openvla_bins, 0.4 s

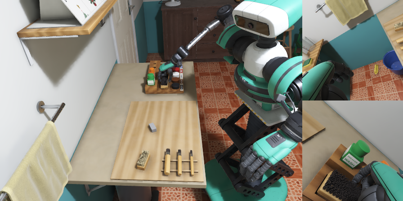R 87 -131 1563, 1 79 61, -99 -6 9, 26, tips 15 18 124, 16 73 125, 6 45 63, -10 42 56, -22 42 51. L 318 194 712, 8 81 58, 97 -20 15, 85, tips 15 3 125, 21 -97 125, 4 -97 125, -12 -97 122, -28 -98 106. Base. Camera 857, -8 -81 -58

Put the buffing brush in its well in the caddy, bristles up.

129 133 129 124 133 122 27 128 128 128 128 128 128 128 128 128 128 128 128 128 128 128 128 128 128 128 128 128 226 128 128 128 128 128 128 128 128 128 128 128 128 128 128 128 128 128 128
